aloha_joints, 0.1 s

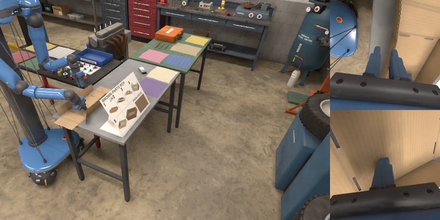R joints -23 22 68 27 -80 18, 528 83 16, 0 48 -88, -5 88 48, 0. L joints 4 -12 130 1 -108 -92, 375 233 103, 17 0 -99, 99 3 17, 21. Torso joints 755. Base. Camera 1580 -881 1093, -29 72 -62, 91 42 6
[0.067, -0.206, 2.264, 0.010, -1.891, -1.603, 0.23, -0.402, 0.390, 1.183, 0.468, -1.388, 0.311, 0.00, 0.755, 0.000, 0.000, 0.000]

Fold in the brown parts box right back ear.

[0.203, -0.221, 2.268, 0.032, -1.882, -1.722, 0.13, -0.404, 0.393, 1.159, 0.465, -1.374, 0.307, 0.00, 0.755, 0.000, 0.000, 0.000]
